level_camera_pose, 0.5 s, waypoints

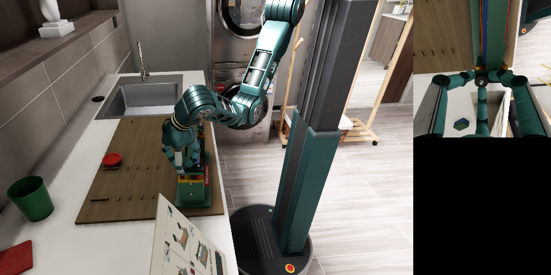R -84 495 583, 0 100 0, 86 0 -51, 30, tips 0 -24 152, 20 11 152, -19 11 152. Base. Camera 672, -1 56 83, 100 2 0
R479624396500600500586500449030t500500500i500500500m500500500 B500500500

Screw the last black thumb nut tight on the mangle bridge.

R479624396500600500594500533033t500500501i502501500m498501501
